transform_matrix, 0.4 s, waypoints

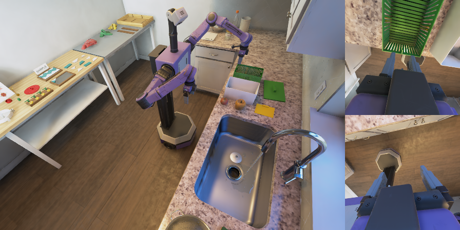R 323 -334 1160, 0 0 -100, 0 -100 0, 94. L 543 329 1100, 0 0 -100, -1 -100 0, 40. Base. Camera 635 -1089 1945, -34 55 -76, 89 45 -7
right matrix: 1.000 0.001 0.000 0.323 0.001 -1.000 0.000 -0.334 0.000 0.000 -1.000 1.160; gripper: 0.094
left matrix: 1.000 -0.007 0.004 0.543 -0.007 -1.000 0.000 0.329 0.004 0.000 -1.000 1.100; gripper: 0.040
base: 0.000 0.000 0.000

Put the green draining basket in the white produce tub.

right matrix: 1.000 0.001 0.000 0.323 0.001 -1.000 0.000 -0.335 0.000 0.000 -1.000 1.160
left matrix: 1.000 -0.009 0.004 0.543 -0.009 -1.000 -0.001 0.329 0.004 0.001 -1.000 1.023
